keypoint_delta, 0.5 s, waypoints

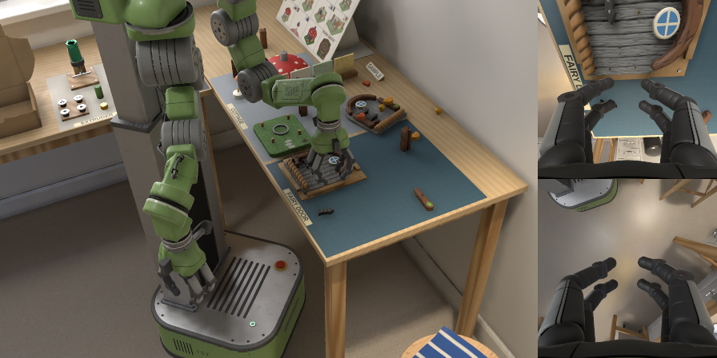R -239 1027 806, 0 100 0, 81 0 -58, 29, tips 18 -22 146, 18 23 147, -18 23 146, -18 -23 146. L 87 1089 1216, 2 100 -7, 95 0 32, 37, tips 18 26 147, 18 -26 147, -18 -26 146, -18 26 146. Base. Camera 1915, -5 67 74, 100 7 0

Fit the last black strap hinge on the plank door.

R500500500496500503504500497t500500500i500500500m500499500r500500500 L493509447481501543544501475t500500500i500500500m500500500r500500500 B500500500
